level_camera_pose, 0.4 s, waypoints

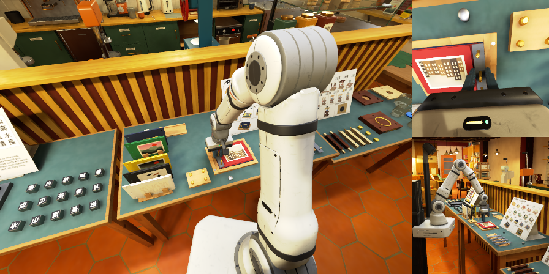R 58 636 440, 0 100 0, -96 0 -28, 23. Base. Head 9 49. Camera 667, 0 75 66, 100 0 0
R514659360500600500404500472023 B500500500 E500500

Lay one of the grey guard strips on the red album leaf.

R514659360500600500404500472000
